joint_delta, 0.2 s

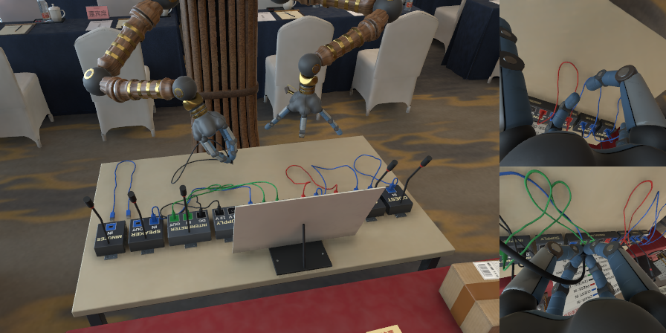R joints 58 55 -94 116 56 -68 -2, 661 -81 177, 32 45 -84, 43 72 55, 7, tips 0 -13 178, 15 0 178, 0 14 177, -11 0 177. L joints 57 88 -113 125 75 -72 51, 526 237 162, 0 -1 -100, -94 34 0, 23, tips 0 21 163, 140 0 163, 0 -22 163, -146 0 157. Torso joints 384. Base. Camera 1768 -221 965, -79 15 -60, 19 98 0

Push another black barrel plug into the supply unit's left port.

R420528529445478435570493t500516490i477500485m500478486r522500485 L496501499501497496506501t500500500i505500496m500501500r500500500 B500500500
